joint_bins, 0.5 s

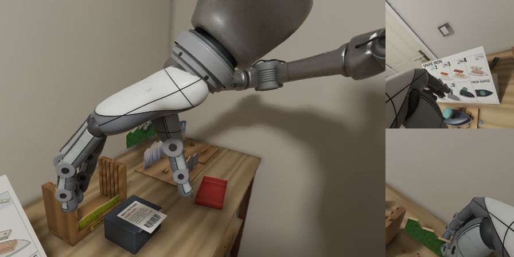R joints 28 67 -33 93 40 -66 68, 672 -561 241, 3 6 -100, 81 -58 -1, 0, tips 18 45 133, 24 61 133, 6 60 131, -11 66 131. L joints 107 35 -102 86 -105 59 -98, 675 -17 370, 0 0 -100, -100 0 0, 104, tips 9 10 133, 25 -112 135, 6 -113 135, -11 -113 131. Torso joints 896. Base. Camera 662 222 534, -20 -92 -35, -98 18 9

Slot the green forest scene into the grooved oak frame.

173 88 108 104 114 101 133 0 128 128 128 128 128 128 128 128 128 128 128 128 128 128 128 128 128 128 129 255 128 128 128 128 128 128 128 128 128 128 128 128 128 128 128 128
